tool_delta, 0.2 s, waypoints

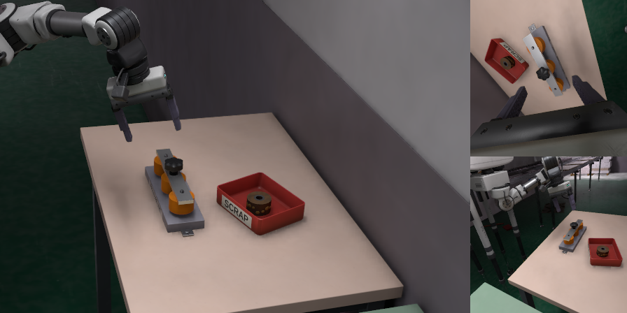R -126 709 1397, 28 96 8, -96 29 -4, 90. Camera 882, 3 48 88, 100 -5 0

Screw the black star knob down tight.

R503517474517496500500
